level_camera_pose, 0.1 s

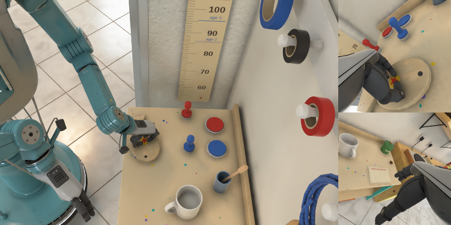R -200 812 298, 0 100 0, 70 0 -71, 96, tips 15 -12 123, 21 106 124, 4 106 125. L -38 1033 587, 1 100 -1, -87 0 -50, 8, tips 17 -27 106, 19 -56 107, 7 -43 71. Camera 1047, 4 82 57, 100 -4 0
R450703325500600500570500429096t500500500i500500500m500500500 L490758397501600499413500450008t500500500i500500500m500500500

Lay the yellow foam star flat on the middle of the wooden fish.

L490759397500600500413500451003t501497501i500503501m500500503
